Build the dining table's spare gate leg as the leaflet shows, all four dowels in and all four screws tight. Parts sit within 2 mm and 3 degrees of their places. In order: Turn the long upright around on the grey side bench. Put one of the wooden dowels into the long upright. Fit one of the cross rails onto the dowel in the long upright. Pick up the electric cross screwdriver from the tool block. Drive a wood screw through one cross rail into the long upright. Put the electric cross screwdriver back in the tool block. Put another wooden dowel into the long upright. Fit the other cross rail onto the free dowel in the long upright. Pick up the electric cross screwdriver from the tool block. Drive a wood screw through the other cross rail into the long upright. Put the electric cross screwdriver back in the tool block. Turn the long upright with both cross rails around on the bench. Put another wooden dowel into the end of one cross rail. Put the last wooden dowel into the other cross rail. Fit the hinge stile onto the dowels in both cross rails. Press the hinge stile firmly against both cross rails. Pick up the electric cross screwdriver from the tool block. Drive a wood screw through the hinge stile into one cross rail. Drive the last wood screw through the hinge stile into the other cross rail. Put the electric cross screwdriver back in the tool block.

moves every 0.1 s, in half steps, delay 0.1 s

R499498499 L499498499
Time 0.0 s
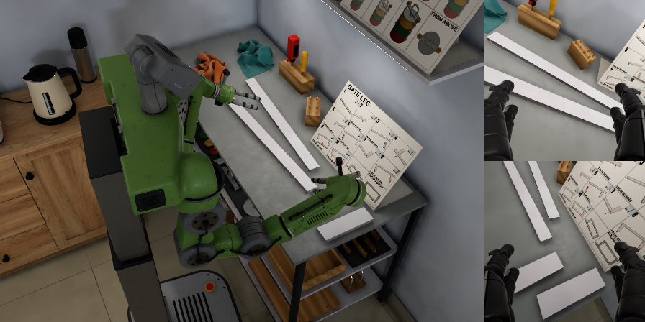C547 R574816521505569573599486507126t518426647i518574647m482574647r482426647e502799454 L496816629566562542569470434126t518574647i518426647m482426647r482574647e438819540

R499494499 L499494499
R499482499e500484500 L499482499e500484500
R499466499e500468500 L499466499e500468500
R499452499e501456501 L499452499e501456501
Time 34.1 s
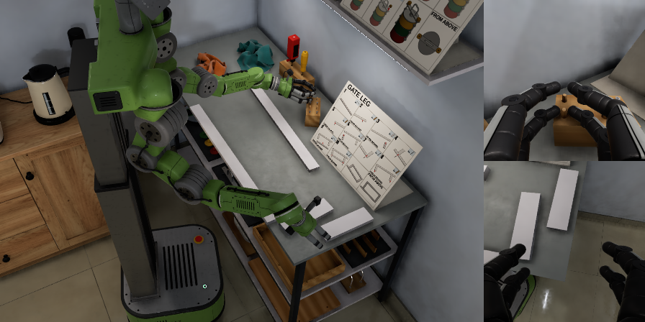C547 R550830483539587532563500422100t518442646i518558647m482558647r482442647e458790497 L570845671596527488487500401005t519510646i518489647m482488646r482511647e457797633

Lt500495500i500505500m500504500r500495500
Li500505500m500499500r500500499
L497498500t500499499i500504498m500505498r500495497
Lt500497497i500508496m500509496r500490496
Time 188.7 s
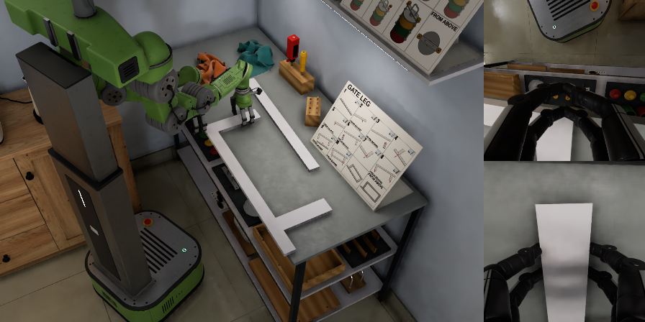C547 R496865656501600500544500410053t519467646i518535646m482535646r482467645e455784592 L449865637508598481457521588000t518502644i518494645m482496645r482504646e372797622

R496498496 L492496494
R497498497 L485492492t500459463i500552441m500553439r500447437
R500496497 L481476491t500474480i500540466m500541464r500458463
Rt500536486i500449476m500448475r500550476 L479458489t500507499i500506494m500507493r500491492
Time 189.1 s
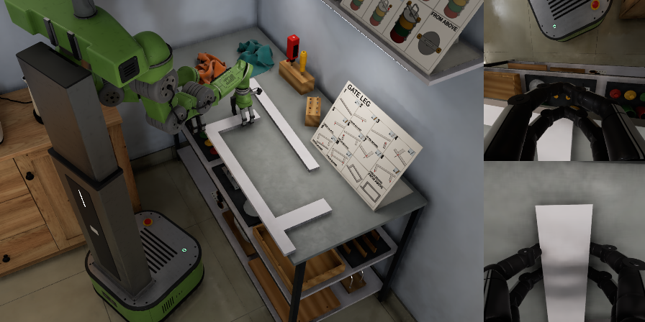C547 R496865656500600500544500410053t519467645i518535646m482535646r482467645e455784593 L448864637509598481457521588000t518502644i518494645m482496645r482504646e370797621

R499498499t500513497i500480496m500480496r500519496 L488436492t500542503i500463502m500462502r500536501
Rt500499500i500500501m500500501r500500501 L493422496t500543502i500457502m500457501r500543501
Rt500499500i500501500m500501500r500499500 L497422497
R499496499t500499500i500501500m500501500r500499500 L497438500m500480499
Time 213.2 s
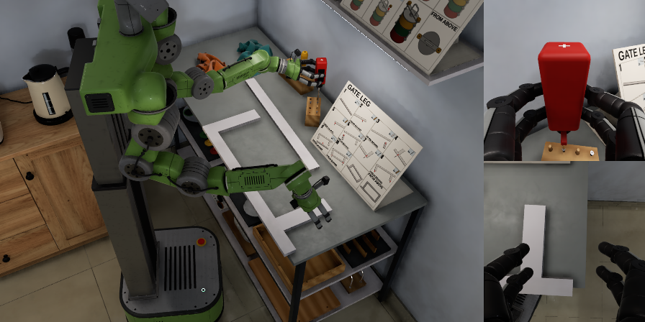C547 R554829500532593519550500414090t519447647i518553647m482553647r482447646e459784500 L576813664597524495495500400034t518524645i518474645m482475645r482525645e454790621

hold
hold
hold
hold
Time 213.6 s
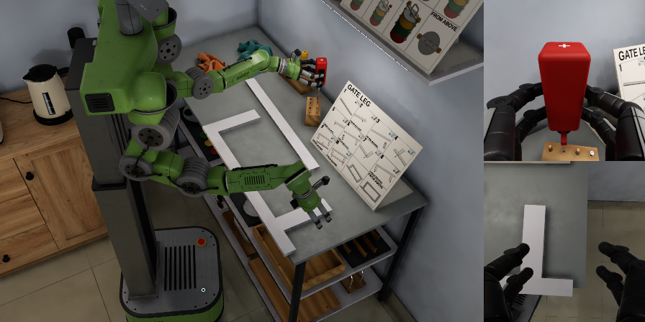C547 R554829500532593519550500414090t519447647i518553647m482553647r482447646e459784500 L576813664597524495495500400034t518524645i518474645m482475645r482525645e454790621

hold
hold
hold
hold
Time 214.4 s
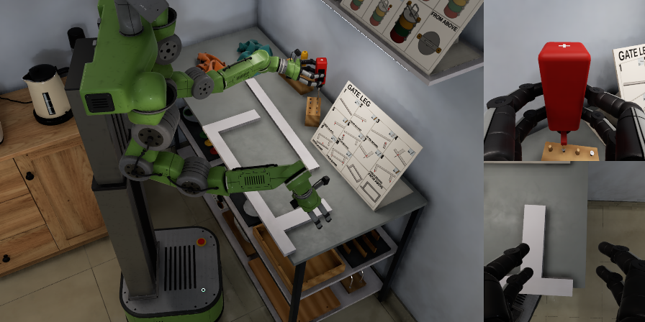C547 R554829500532593519550500414090t519447647i518553647m482553647r482447646e459784500 L576813664597524495495500400034t518524645i518474645m482475645r482525645e454790621

hold
hold
hold
hold
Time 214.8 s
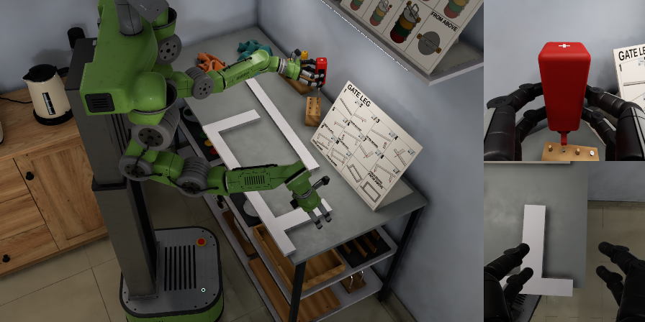C547 R554829500532593519550500414090t519447647i518553647m482553647r482447646e459784500 L576813664597523495495500400034t518524645i518474645m482475645r482525645e454790621

hold
hold
hold
hold
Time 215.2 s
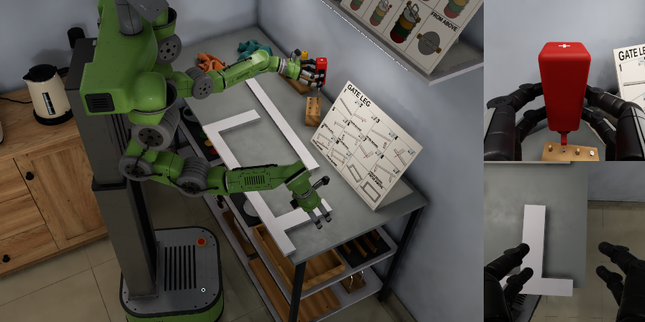C547 R554829500532593519550500414090t519447647i518553647m482553647r482447646e459784500 L576813664597524495495500400034t518524645i518474645m482475645r482525645e454790621

hold
hold
hold
hold
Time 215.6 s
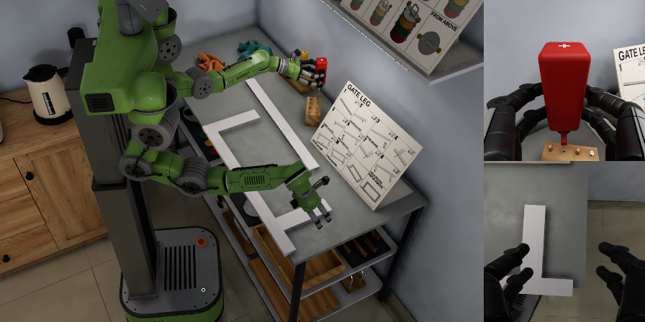C547 R554829500532593519550500414090t519447647i518553647m482553647r482447646e459784500 L576813664597524495495500400034t518524645i518474645m482475645r482525645e454790621

hold
hold
hold
L497498500
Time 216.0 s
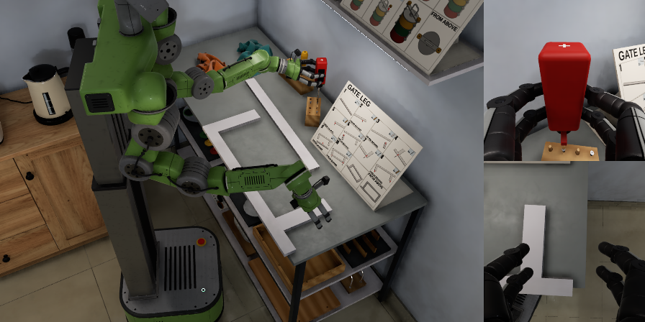C547 R554829500532593519550500414090t519447647i518553647m482553647r482447646e459784500 L576813664597524495495500400034t518524645i518474645m482475645r482525645e454790621

L497490500
L499478499
L499464499
L497458500
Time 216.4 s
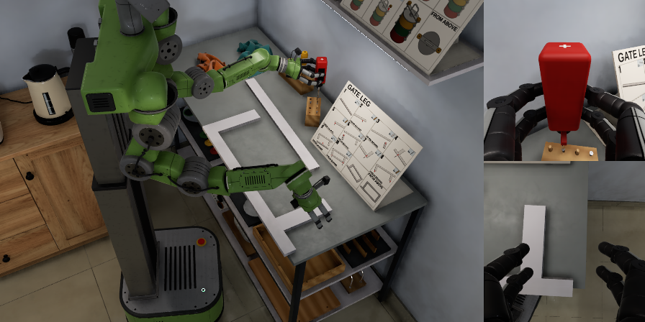C547 R555829500532593519550500414090t519447647i518553647m482553647r482447646e459784500 L577811664597524495495499400034t518524645i518474645m482475645r482525645e454789621

L496458498
L497458497
L499460499
L500462500
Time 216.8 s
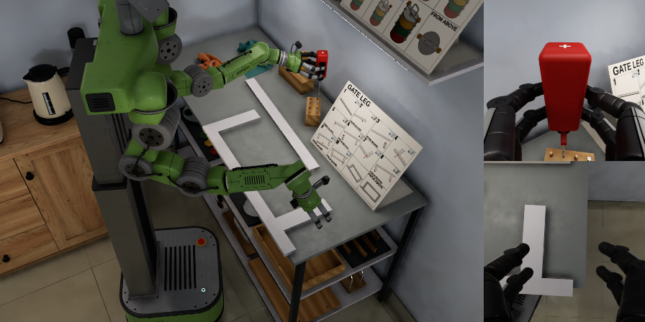C547 R554829500532593519550500414090t519447647i518553647m482553647r482447646e459784500 L576803664597524495495500400034t518524645i518474645m482475645r482525645e453787621

L501460499
L503458497
L506458497e508478503
L507462499
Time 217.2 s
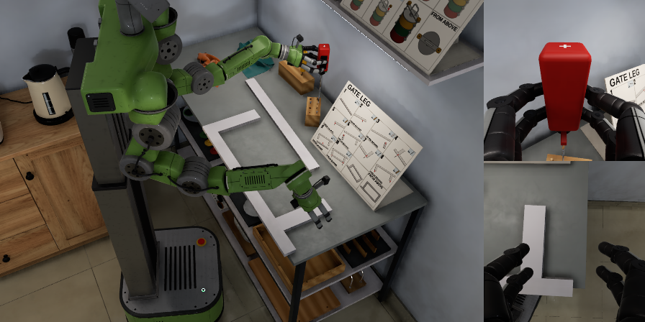C547 R554829500532593519550500414090t519447647i518553647m482553647r482447646e459784500 L577796664597524495495500400034t518524645i518474645m482475645r482525645e454784621

L509470497
L503486497
hold
hold
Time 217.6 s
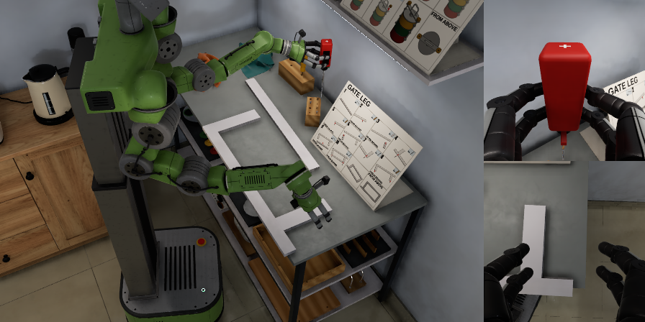C547 R555829500532593519550500414090t519447647i518553647m482553647r482447646e459783500 L579791664597524495495500400034t518524645i518474645m482475645r482525645e455781622

hold
B499500501
B493501509
B482503524
B470505541
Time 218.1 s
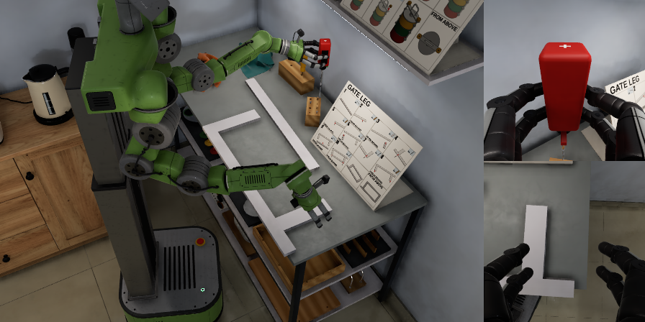C547 R554830504531593520553501415090t519447647i518553647m482553647r482447646e457783502 L574792669597525498498500400034t518524645i518474645m482475645r482525645e450781623

B459507555
B451508565
B447508569
B448507569
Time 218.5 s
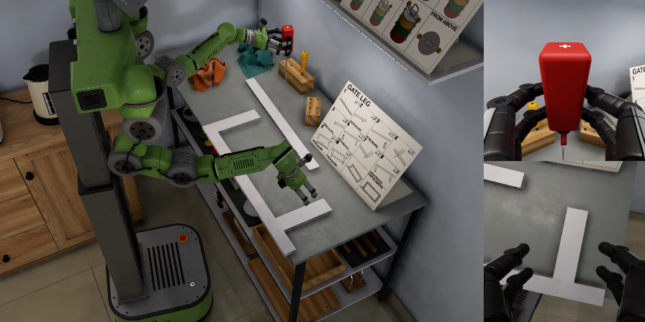C547 R539828531528593525567500426090t519447647i518553647m482553647r482447646e445783511 L529791697596524515516500401034t518524645i518474645m482475645r482525645e417781629

L504498493 B453506564
B460505555
B470504540
B483503524
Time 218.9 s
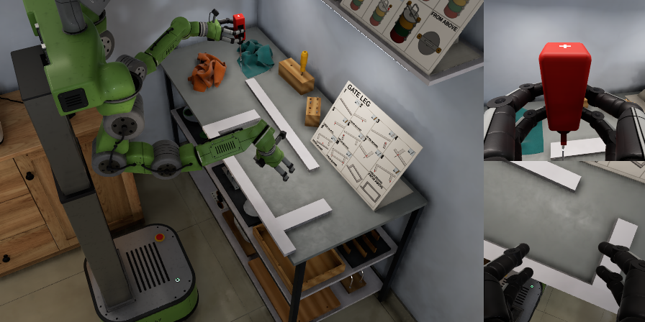C547 R523828552523593529578500437090t519447647i518553647m482553647r482447646e435784517 L486791713592524530531500405034t518524645i518474645m482475645r482525645e387781630

hold
hold
hold
L501498499
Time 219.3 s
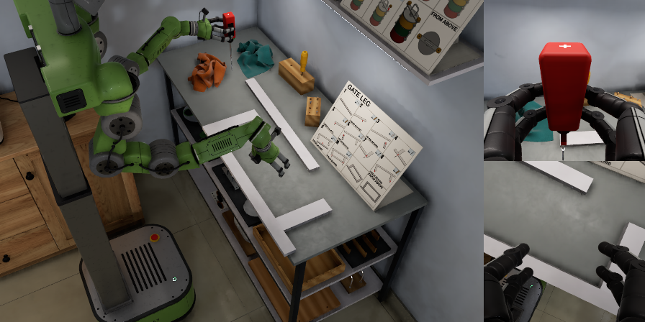C547 R522829554523593529579500439090t519447647i518553647m482553647r482447646e434784518 L483791715592524532533500406034t518524645i518474645m482475645r482525645e385781629

hold
hold
hold
hold
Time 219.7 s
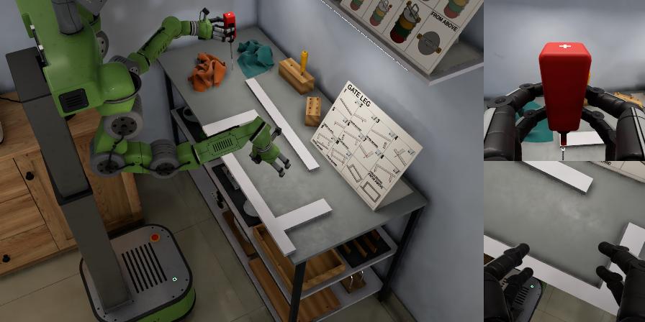C547 R522828554523593529579500439090t519447647i518553647m482553647r482447646e433784518 L483791715592524532533500406034t518524645i518474645m482475645r482525645e385781629

Lt501456474i499559449m499559451r499442454
hold
R500500497500502500500t500499500i500502500m500502500r500499500 L499496496
R502498493500512506500t500498500i500503500m500503500r500498500 L498496480506506503500
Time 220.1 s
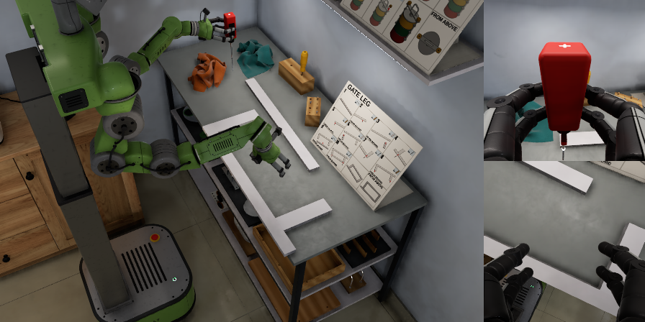C547 R522829554523593529579500438090t519447647i518553647m482553647r482447646e434784518 L484791715592524532533500406034t518524645i518474645m482475645r482525645e385781629

R508498488498524513500 L501500460512514508500
R516498485498538518500r500498500 L509504439519522509500
R523500481496548523500 L512506425524528514500
R526500481495554524500 L514506418525532515500
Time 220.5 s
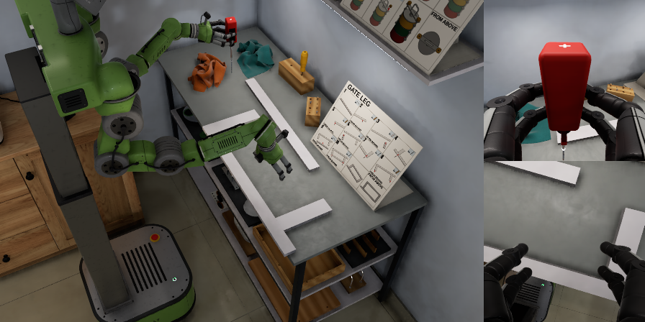C547 R525829552519595524564507424094t519445647i518555647m482555647r482445646e438781519 L485792706593526524522511403034t518524645i518474645m482475645r482525645e384782627

R525500480492558524500 L516504414528534515500
R523500478489558521500 L514508416529534514500
R523500478488558519500 L513510417528534512500
R522500480488558517500 L514514421528534512500
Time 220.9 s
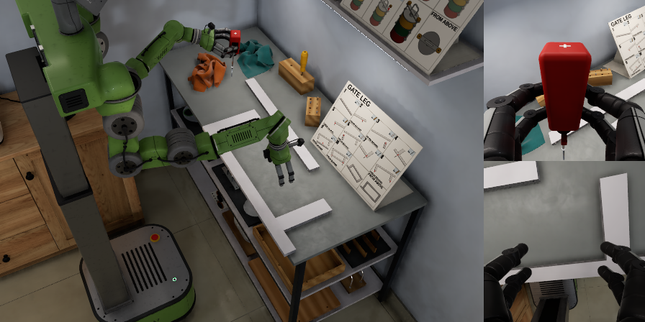C547 R531830547508599511521509403094t519445647i518555647m482555647r482445647e451773522 L489795686594535506494534406034t518524645i518474645m482475645r482525645e383783621

R520500481487556515500 L517518424529536511500
R518500484490548512500e543486511 L517522427528536509500e507500499
R513498488491538508500e534498510 L515524428528536509500e507496499
R506498492494522503500e520502506 L514526427528536509500
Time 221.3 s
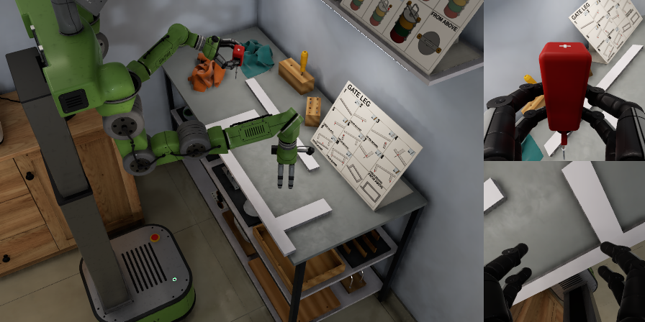C547 R535830543500600501485501401094t519445647i518555647m482555647r482445647e459769524 L493800670590542491468551420034t518525645i518474645m482475645r482525645e384783619

R499498496497508500500e508500503 L512524428528536507500e507500499
L511526430528536507500
L510526428528538507500
L508530427528538504500
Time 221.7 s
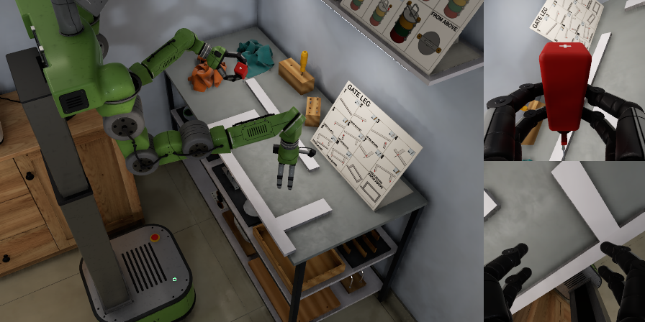C547 R535830543500600500482500402094t519445647i518555647m482555647r482445647e459769524 L496807655584550478447563443034t518525645i518474645m482475645r482525645e386784618

L508530427527538502500
L505530427527538502500
R499498499 L505526427527536502500
L504526425528536501500
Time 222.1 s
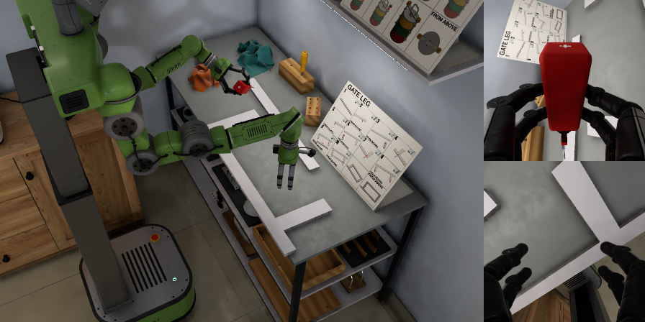C547 R535830543500600500482500402094t519445647i518555647m482555647r482445647e460769524 L498814639575557467434571473034t519525645i518474645m482475644r482525645e387786615

L501524425527538500500i499559450m499558451r499441453
L498522425525538501500
L498520425524538499500
L498518425526538498500
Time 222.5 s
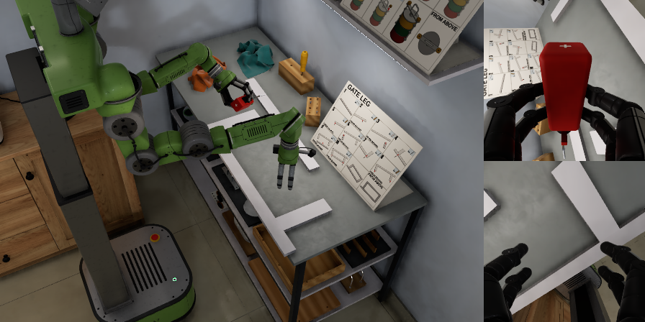C547 R535830543500600500482500402094t519445647i518555647m482555647r482445647e460769524 L498819623565565460431573506034t519525645i518474645m482475644r482525645e389787612

L497518423526538498500
L493518422524538497500
L487518422523538498500
L479518421523540498500
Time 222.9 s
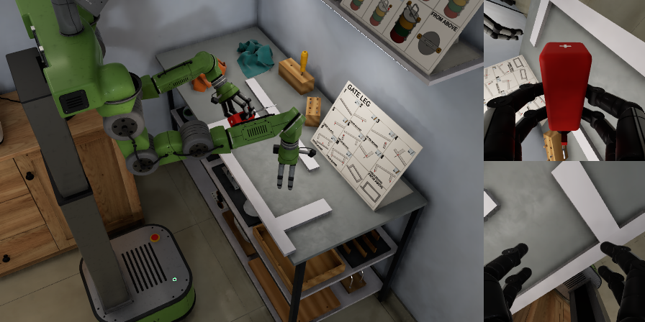C547 R535830543500600500482500402094t519445647i518555647m482555647r482445647e460769524 L497824607554571456439570537034t519525645i518474645m482475644r482525645e390788609

L473520421523540495500
L469520420523540495500
L467520418523540495500
L462518418521540496500
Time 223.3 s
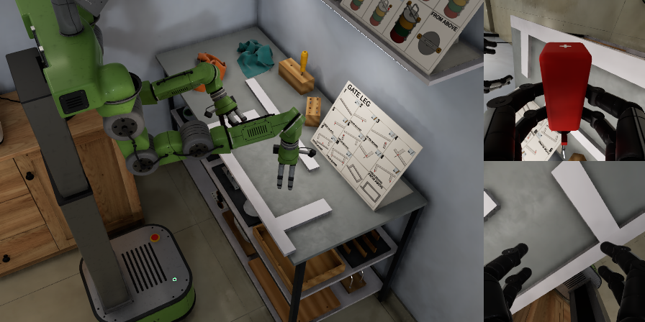C547 R535830543500600500482500402094t519445647i518555647m482555647r482445647e460769524 L491829590543578455456562564034t519525645i518474645m482475644r482525645e388789605

L453520423520540495500
L440518430520540495500
L424520434520540495500
L409518440519540494500
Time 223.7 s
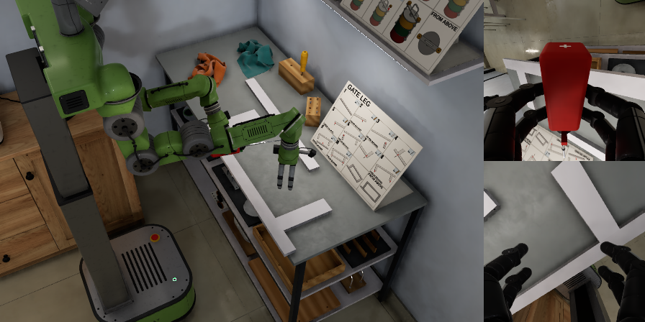C547 R535830543500600500482500402094t519445647i518555647m482555647r482445647e460769524 L481834576534583456476553581034t519525645i518474645m482475644r482525645e384791602

L400518446519542494500
L399520447519542494500
L401520450517538495500
L417516457516532496500
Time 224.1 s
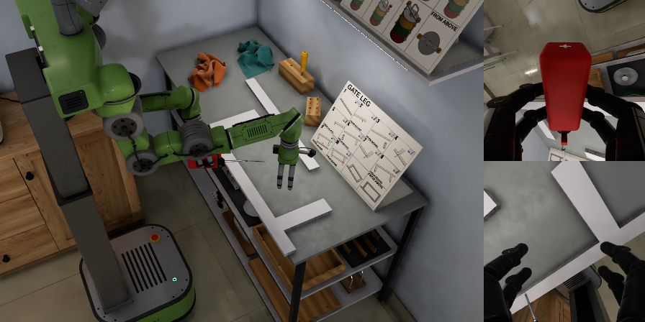C547 R535830543500600500482500402094t519445647i518555647m482555647r482445647e460769524 L459839563525588460507540592034t519525645i518474645m482475644r482525645e367792601

L435512468511526498500
L461506482506516500500
L483502494
hold
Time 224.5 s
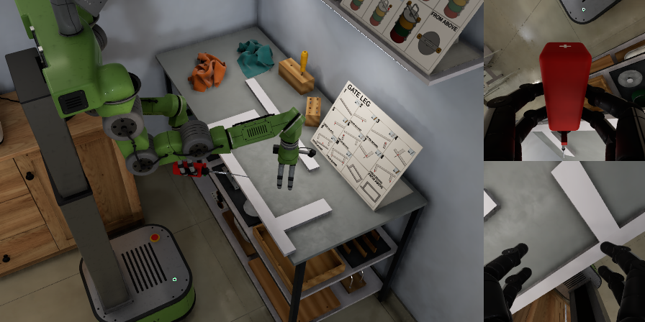C547 R535830543500600500482500402094t519445647i518555647m482555647r482445647e460769524 L450841558521590462519534592034t519525645i518474645m482475644r482525645e362792602

L499498501500500500500
hold
hold
hold
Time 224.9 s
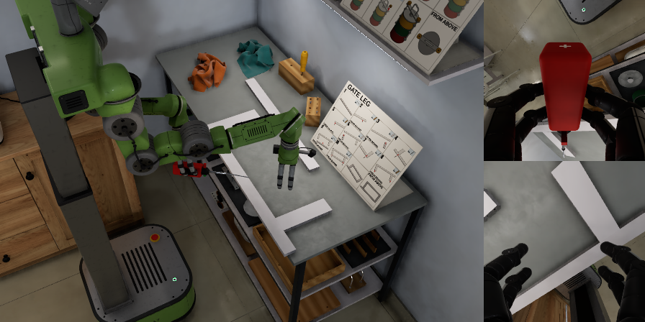C547 R535830543500600500482500402094t519445647i518555647m482555647r482445647e460769524 L450841558521590462519534592034t519525645i518474645m482475644r482525645e362792602

R496498501
R494496503 L499500501
hold
L496498501
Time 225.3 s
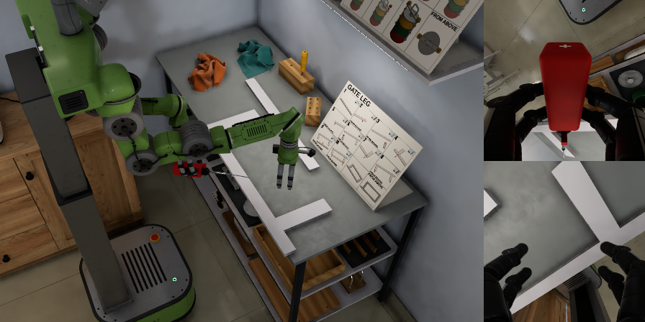C547 R535830543500600500482500402094t519445647i518555647m482555647r482445647e459769525 L450841559521590462519534592034t519525645i518474645m482475644r482525645e362793602

hold
hold
B500501503
Lm499558452r499441453 B498503511
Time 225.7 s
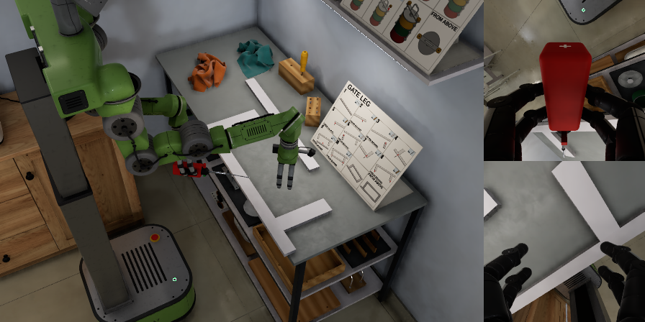C547 R535830543500600500482500402094t519445647i518555647m482555647r482445647e459769525 L450841559521590462519534592034t519525645i518474645m482475644r482525645e362792602

B497506524
B495510538
B493514550
B491517560
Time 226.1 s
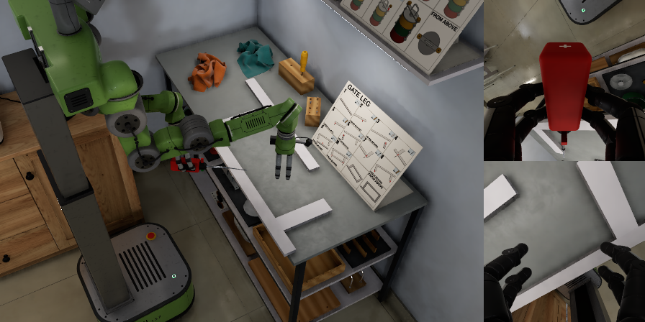C547 R531830562500600500492500400094t519445647i518555647m482555647r482445647e458769536 L445841569525590465510534594034t519525645i518474645m482475644r482525645e353792603

B490518568
B489519575
B489520578
B489521578
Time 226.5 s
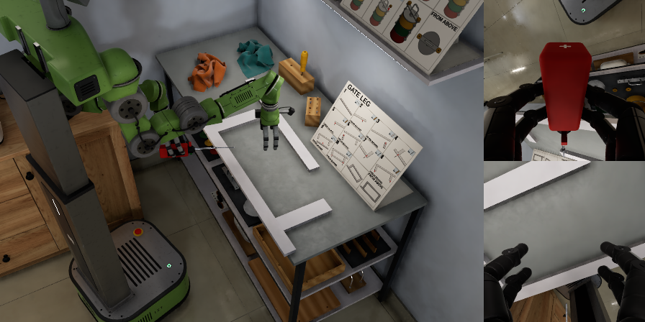C547 R519830595500600500510500401094t519445647i518555647m482555647r482445646e453769553 L433841586531590470492534594034t519525645i518474645m482475644r482525645e339792603

B489520576
B490519572
B491517565
B492515556
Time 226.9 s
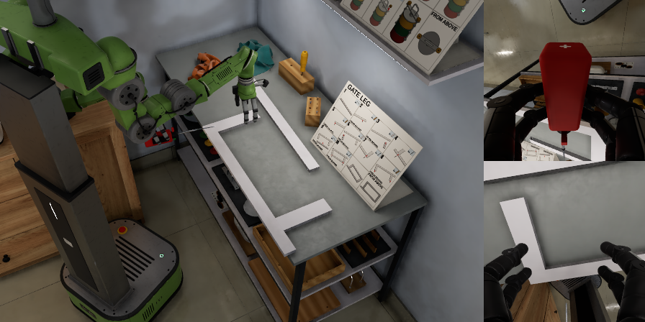C547 R494830634500600500534500406094t519445647i518555647m482555647r482445647e439769581 L413841605538590478470534589034t519525645i518474645m482475644r482525645e315792599

B494512545
R502500496 B496508532
B498504518
hold
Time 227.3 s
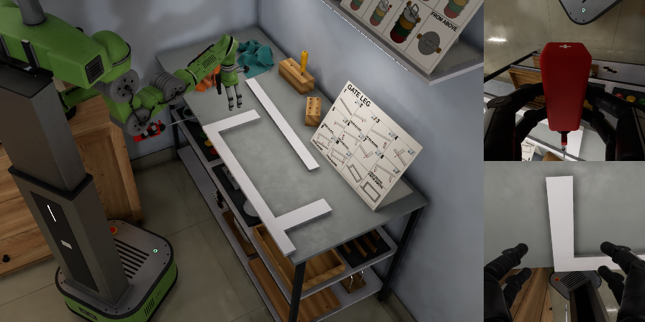C547 R482830648501600500543500410094t519445647i518555647m482555647r482445646e432769589 L403841611540590482462534586034t519525645i518474645m482475644r482525645e308792596

hold
L501498499
hold
hold
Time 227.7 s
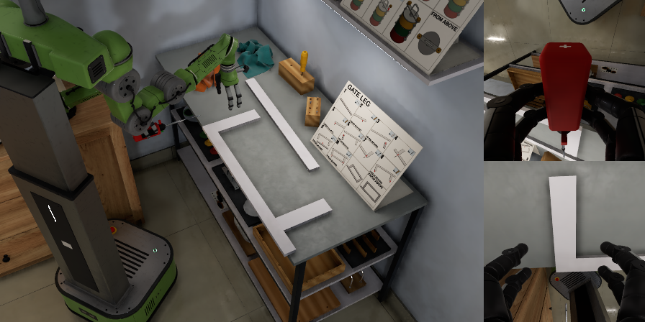C547 R482830649500600500543500410094t519445647i518555647m482555647r482445646e432769590 L404841612539590482461534586034t519525645i518474645m482475644r482525645e307792595

hold
hold
hold
hold
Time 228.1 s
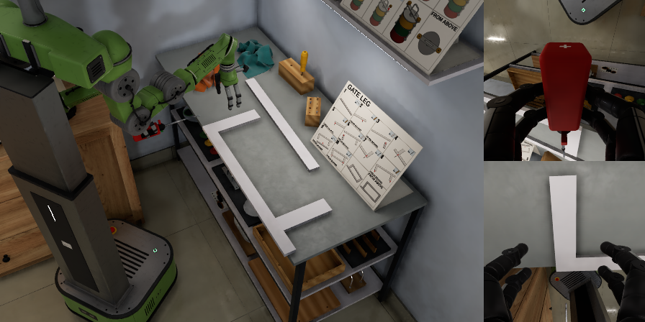C547 R482830649500600500543500410094t519445647i518555647m482555647r482445647e432769590 L404841612539590482462534586034t519525645i518474645m482475644r482525645e307792595

R499512499t500506500i500495500m500496500r500505500 L497510497
R499528499 L496524496
R497544497m500496500r500505500 L495538494
R497554497i500496500m500496500r500504500 L495544494
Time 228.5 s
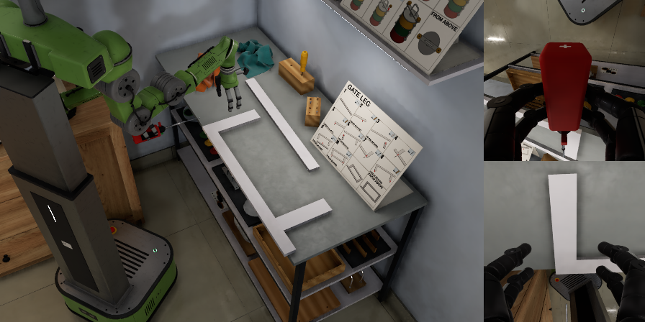C547 R482834649500600500543500410086t519450647i518551647m482552647r482449646e432771590 L403845611539590482462534586034t519525645i518474645m482475644r482525645e307793595

R499560499500498500500m500496500 L496552493500498500500
R500560497 L496554493
R500558497t500503500i500491500m500492500r500509500 L496552493
R499556499t500519498i500471496m500471496r500530496 L496546496
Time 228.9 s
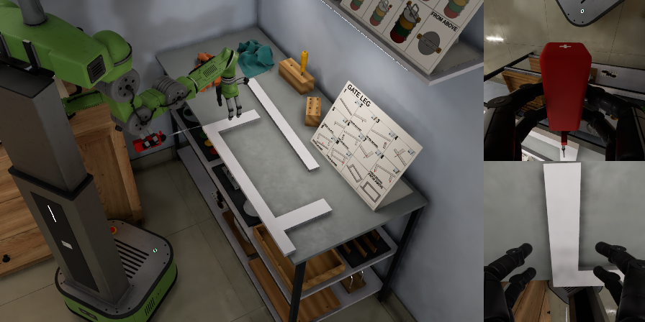C547 R482849648500600499544500410080t519451647i518547647m482547647r482453646e432777590 L403858610539590482461534585034t519525645i518474645m482475644r482525645e306797595

R499550499t500501500i500497500m500496500r500503500 L500538497
R497544497i500509500m500508500r500491500 L504530502
R499540499 L504520502
R497538500r500491500 L503514503
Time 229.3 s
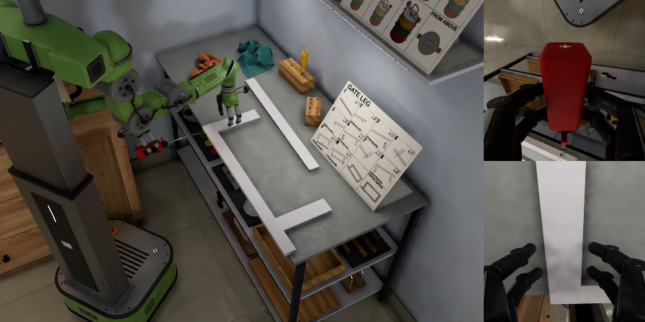C547 R482859648500600499544500410075t519453647i518545647m482544647r482455646e433780591 L404865610539590482461534585034t519525645i518474645m482475644r482525645e307799595

R497532500
R497524497 L500500500
hold
R499500499
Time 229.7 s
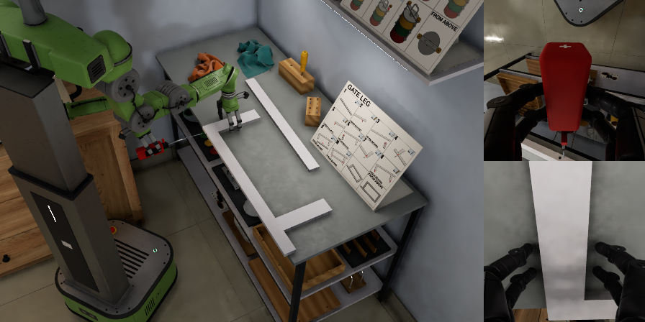C547 R482864648500600500544500410079t519453647i518548646m482547646r482453646e433782591 L404866610539590482461534585034t519525645i518474645m482475644r482525645e308799595

hold
hold
L503496494
L507496490
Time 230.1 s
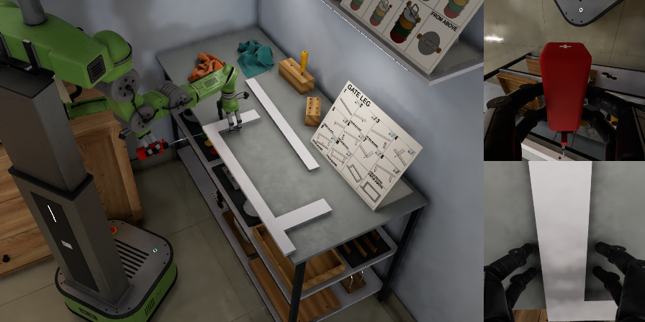C547 R482864648500600500544500410079t519453647i518548646m482547646r482453646e433782591 L404866610539590482461534585034t519525645i518474645m482475644r482525645e308799595

L512496489
L510498490
L509496495
L506496500
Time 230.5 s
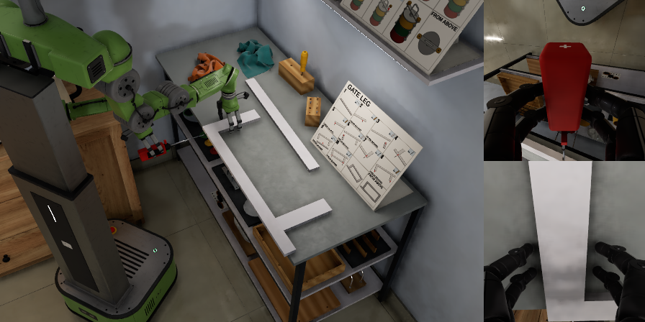C547 R482864648500600500544500410079t519453647i518548646m482547646r482453646e433782591 L407866608539590482461534585034t519525645i518474645m482475644r482525645e309800596

L506496503
L507498504
L510498505
L510496505
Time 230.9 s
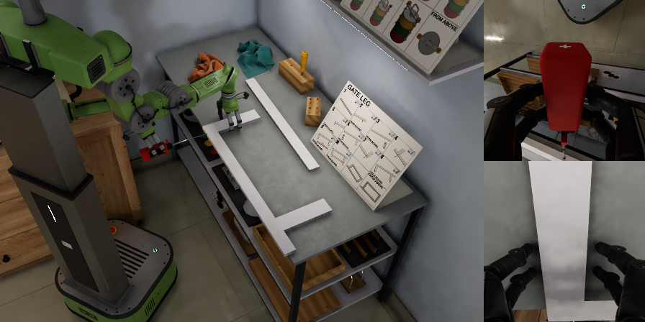C547 R482864648500600500544500410079t519453647i518548646m482547646r482453646e433782591 L409866609539590482461534585034t519525645i518474645m482475644r482525645e312800597

L507496504
L506496503
hold
hold
